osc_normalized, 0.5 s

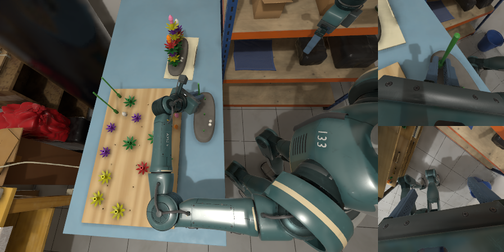R 307 -282 200, 0 0 -100, 0 -100 0, 110. L 502 105 62, 4 -76 -65, -100 -6 1, 13. Base. Camera 234 335 681, 30 -17 -94, -68 -73 -9

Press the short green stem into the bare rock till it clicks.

[0.000, 0.000, 0.000, 0.000, 0.000, 0.000, -1.00, -0.083, -0.088, -0.025, 0.000, 0.000, 0.000, 1.00, 0.000, 0.000, 0.000]
